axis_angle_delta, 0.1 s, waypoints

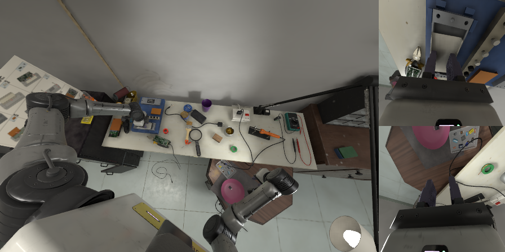R 384 -277 169, 0 0 -100, 35 94 0, 30. L 327 470 65, -8 -4 -100, 89 44 -9, 25. Base. Head 32 68. Camera 208 30 867, 32 20 -93, 53 -85 0

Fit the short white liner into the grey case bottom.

right position: 0.0 0.0 0.0; rotation: -0.10 -1.00 0.00 0.5
left position: 0.1 0.0 -0.1; rotation: 0.25 -0.03 -0.97 0.7; gripper: 2.9
base: 0.0 0.0 0.0
head: -0.2 0.0
